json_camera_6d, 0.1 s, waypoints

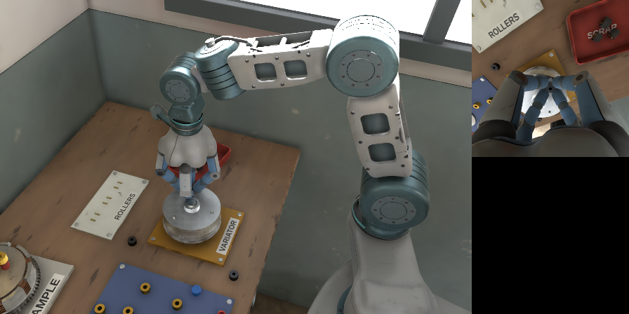R -98 58 910, -5 72 69, 100 5 2, 17, tips 0 -18 156, 18 0 157, 0 18 156, -18 0 157. Camera 764, 5 -72 -69
{"arm": {"position": [-0.098, 0.058, 0.910], "rotation": [0.020, -0.689, 0.724, 0.999, 0.051, 0.021], "gripper": 0.017, "thumb": [0.000, -0.018, 0.156], "index": [0.018, 0.000, 0.157], "middle": [0.000, 0.018, 0.156], "ring": [-0.018, 0.000, 0.157]}}

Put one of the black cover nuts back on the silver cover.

{"arm": {"position": [-0.098, 0.055, 0.907], "rotation": [-0.339, -0.662, 0.669, 0.939, -0.200, 0.279], "gripper": 0.016, "thumb": [0.000, -0.018, 0.156], "index": [0.018, 0.000, 0.156], "middle": [0.000, 0.018, 0.156], "ring": [-0.017, 0.000, 0.156]}}
